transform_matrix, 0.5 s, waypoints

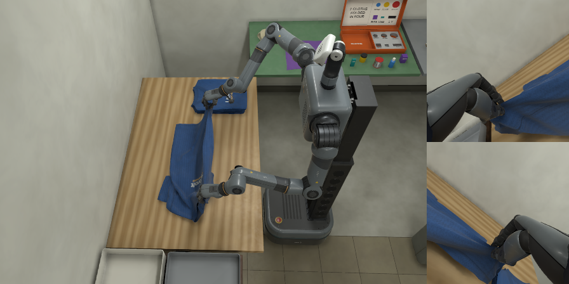R 604 -251 200, 26 1 -97, 97 2 26, 0, tips 16 36 124, 24 51 125, 6 51 125, -13 48 121. L 596 326 205, 33 0 -94, -94 -3 -33, 0, tips 16 -38 125, 24 -54 125, 6 -52 127, -13 -48 121. Base. Camera 443 1104 1758, 6 -58 -81, -100 -4 -5
right matrix: -0.022 0.966 0.256 0.604 1.000 0.020 0.012 -0.251 0.007 0.256 -0.967 0.200; gripper: 0.000; thumb: 0.016 0.036 0.124; index: 0.024 0.051 0.125; middle: 0.006 0.051 0.125; ring: -0.013 0.048 0.121
left matrix: 0.026 -0.943 0.333 0.596 -1.000 -0.028 0.000 0.326 0.010 -0.333 -0.943 0.205; gripper: 0.000; thumb: 0.016 -0.038 0.125; index: 0.024 -0.054 0.125; middle: 0.006 -0.052 0.127; ring: -0.013 -0.048 0.121
base: 0.000 0.000 0.000

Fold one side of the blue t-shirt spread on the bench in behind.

right matrix: -0.022 0.946 0.324 0.643 1.000 0.019 0.011 -0.251 0.005 0.324 -0.946 0.243; thumb: 0.021 0.067 0.110; index: 0.023 0.031 0.116; middle: 0.006 0.043 0.120
left matrix: 0.026 -0.934 0.357 0.635 -1.000 -0.026 0.006 0.327 0.004 -0.357 -0.934 0.247; thumb: 0.021 -0.070 0.110; index: 0.023 -0.035 0.117; middle: 0.006 -0.039 0.120
